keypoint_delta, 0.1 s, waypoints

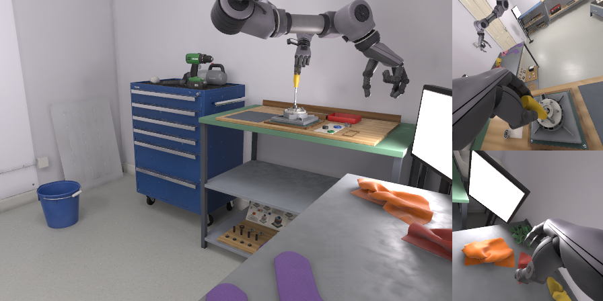R 435 124 1002, 0 100 0, 100 0 -4, 57, tips 15 11 124, 24 83 126, 5 83 125, -11 40 66, -27 37 60. L 367 133 1871, -6 100 -1, 21 2 98, 21, tips 16 -25 124, 22 -61 125, 5 -61 124, -12 -43 55, -28 -40 51. Base. Camera 1243, 0 29 96, 100 -1 0

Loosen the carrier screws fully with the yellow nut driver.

R500500500504501499495501500t500500500i500500500m500500500r501500500l500500500 L499499500497500485503500514t503462484i499517494m500523486r500500500l500500500 B500500500
